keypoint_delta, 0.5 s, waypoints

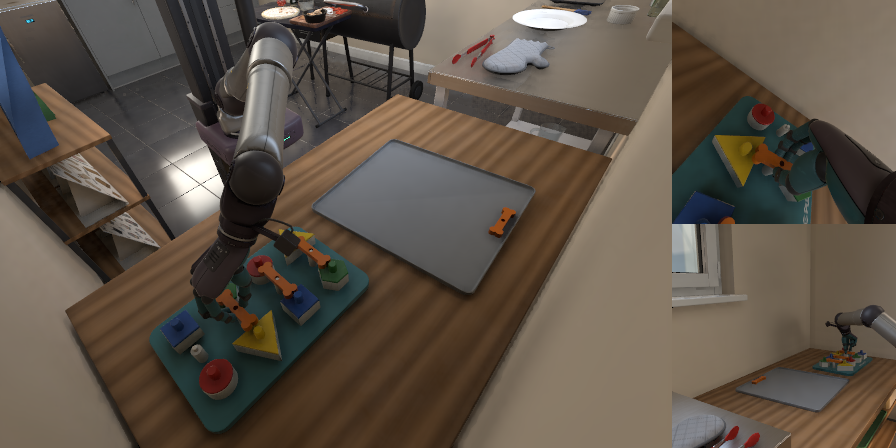R -207 489 283, 0 100 0, -73 0 -68, 12, tips 15 34 124, 24 60 125, 6 61 125, -10 43 56, -22 42 51. Base. Camera 564, -5 72 69, 100 7 0

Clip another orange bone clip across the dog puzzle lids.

R501513500491501492508501509t502521492i498491496m499488494r500500500l501499501 B500500500
